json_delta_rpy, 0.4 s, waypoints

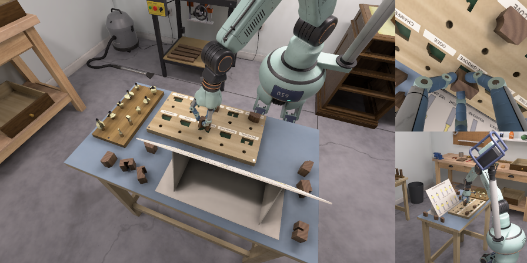R 448 -307 52, 12 -11 -99, -6 99 -12, 18, tips 0 -18 146, 14 8 146, -15 8 146. Base. Camera 912 -146 612, -57 -23 -79, -36 93 -1

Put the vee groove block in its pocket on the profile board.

{"arm": {"position": {"x": 0.1, "y": 0.3, "z": -5.0}, "rotation": {"roll": -0.1, "pitch": 0.0, "yaw": 0.4}, "grip": 0.02, "thumb": {"thumb_x": 0.0, "thumb_y": 4.1, "thumb_z": -2.1}, "index": {"index_x": -5.9, "index_y": -1.1, "index_z": -2.0}, "middle": {"middle_x": 6.6, "middle_y": -3.7, "middle_z": -2.9}}, "base": {"forward": 0.0, "left": -0.1, "turn_left": 0.0}}
